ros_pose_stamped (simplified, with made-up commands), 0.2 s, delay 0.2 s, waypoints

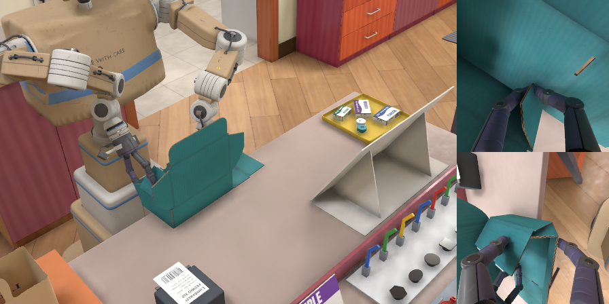R 375 -106 875, 59 2 -81, -81 -3 -59, 80, tips 0 -51 147, 0 46 147. L 473 64 816, 28 -17 -95, -51 80 -30, 0, tips 0 9 140, 0 -4 145. Base. Camera 1440 -685 1846, -61 52 -60, 67 74 -5
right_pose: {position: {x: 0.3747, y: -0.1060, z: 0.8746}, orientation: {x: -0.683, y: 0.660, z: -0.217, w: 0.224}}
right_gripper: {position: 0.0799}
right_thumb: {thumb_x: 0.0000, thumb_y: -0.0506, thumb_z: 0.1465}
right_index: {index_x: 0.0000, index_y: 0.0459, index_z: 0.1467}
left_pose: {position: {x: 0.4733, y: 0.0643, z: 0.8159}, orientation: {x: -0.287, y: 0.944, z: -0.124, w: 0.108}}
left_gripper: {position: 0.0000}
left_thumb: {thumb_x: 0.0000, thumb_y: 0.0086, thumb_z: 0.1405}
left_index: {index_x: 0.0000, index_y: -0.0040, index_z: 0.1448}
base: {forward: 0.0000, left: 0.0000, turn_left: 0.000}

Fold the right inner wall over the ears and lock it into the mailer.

right_pose: {position: {x: 0.3744, y: -0.1049, z: 0.8735}, orientation: {x: -0.687, y: 0.658, z: -0.215, w: 0.219}}
right_gripper: {position: 0.0457}
right_thumb: {thumb_x: 0.0000, thumb_y: -0.0496, thumb_z: 0.1459}
right_index: {index_x: 0.0000, index_y: 0.0109, index_z: 0.1444}
left_pose: {position: {x: 0.4687, y: 0.0655, z: 0.8036}, orientation: {x: -0.281, y: 0.947, z: -0.120, w: 0.102}}
left_thumb: {thumb_x: 0.0000, thumb_y: -0.0026, thumb_z: 0.1358}
left_index: {index_x: 0.0000, index_y: 0.0253, index_z: 0.1264}
base: {forward: 0.0002, left: 0.0010, turn_left: -0.001}
